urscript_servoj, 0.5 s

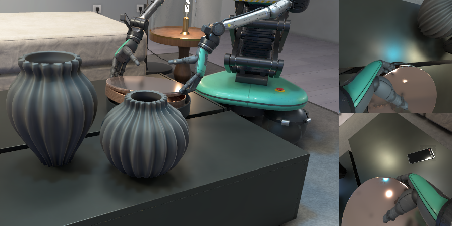R joints -4 41 12 92 40 -31 108, 489 -486 394, 68 45 -58, 6 -82 -57, 96, tips 15 -12 123, 22 112 122, 4 118 124, -13 119 118, -28 104 102. L joints 76 -13 -89 47 38 -41 152, 576 -257 420, 12 -86 -49, -40 -49 77, 96, tips 15 12 123, 21 -106 124, 3 -106 125, -13 -106 122, -28 -104 102. Torso joints 24. Camera 1879 27 810, -90 -21 -37, -25 97 5
servoj([-0.0689, 0.7196, 0.2122, 1.6014, 0.7058, -0.5471, 1.8829]) # right
rq_move(0) # right
set_thumb([0.015, -0.012, 0.123]) # right
set_index([0.022, 0.112, 0.122]) # right
set_middle([0.004, 0.118, 0.124]) # right
set_ring([-0.013, 0.119, 0.118]) # right
set_little([-0.028, 0.104, 0.102]) # right
servoj([1.3281, -0.2213, -1.5457, 0.8155, 0.6650, -0.7213, 2.6598]) # left
rq_move(0) # left
set_thumb([0.015, 0.012, 0.123]) # left
set_index([0.021, -0.106, 0.124]) # left
set_middle([0.003, -0.106, 0.125]) # left
set_ring([-0.013, -0.106, 0.122]) # left
set_little([-0.028, -0.104, 0.102]) # left
set_torso([0.024])

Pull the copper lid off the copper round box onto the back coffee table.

servoj([0.0567, 0.8794, 0.1439, 1.5054, 1.0196, -0.7918, 1.8592]) # right
set_index([0.021, 0.104, 0.124]) # right
set_middle([0.004, 0.120, 0.122]) # right
set_ring([-0.013, 0.119, 0.117]) # right
servoj([1.3225, -0.2266, -1.5388, 0.8123, 0.6768, -0.6954, 2.6507]) # left
rq_move(21) # left
set_middle([0.003, -0.095, 0.127]) # left
set_ring([-0.013, -0.102, 0.123]) # left
